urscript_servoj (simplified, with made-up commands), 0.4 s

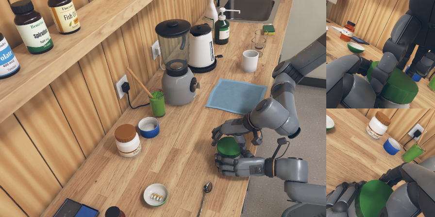R joints 24 32 -41 107 2 -108 95, 549 -207 991, 0 -1 -100, 59 -80 1, 90, tips 17 -2 124, 29 103 124, 6 104 125, -13 42 60. L joints 22 5 -43 64 -128 -1 -144, 553 -206 948, 17 -91 -39, -98 -12 -15, 87, tips 21 11 122, 28 -93 125, 6 -93 126, -16 -90 121. Torso joints 784. Camera 905 314 1721, -19 -74 -65, -93 34 -11
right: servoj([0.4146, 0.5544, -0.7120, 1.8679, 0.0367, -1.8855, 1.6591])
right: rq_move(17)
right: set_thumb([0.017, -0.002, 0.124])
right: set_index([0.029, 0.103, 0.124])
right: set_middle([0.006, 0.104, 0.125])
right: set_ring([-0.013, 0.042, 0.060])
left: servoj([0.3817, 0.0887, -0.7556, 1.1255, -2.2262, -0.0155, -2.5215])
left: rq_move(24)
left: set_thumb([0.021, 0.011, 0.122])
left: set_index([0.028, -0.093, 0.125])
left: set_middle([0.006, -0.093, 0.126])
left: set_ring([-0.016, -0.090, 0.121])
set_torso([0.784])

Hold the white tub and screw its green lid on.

right: servoj([0.4136, 0.5546, -0.7141, 1.8682, 0.0368, -1.8829, 1.6589])
right: rq_move(0)
right: set_thumb([0.017, -0.022, 0.118])
right: set_index([0.028, 0.105, 0.123])
right: set_middle([0.006, 0.107, 0.124])
right: set_ring([-0.013, 0.040, 0.065])
left: servoj([0.3765, 0.0785, -0.7416, 1.1229, -2.2297, -0.0012, -2.5314])
left: rq_move(65)
left: set_thumb([0.022, -0.032, 0.125])
left: set_index([0.026, -0.069, 0.124])
left: set_middle([0.006, -0.066, 0.121])
left: set_ring([-0.017, -0.084, 0.121])
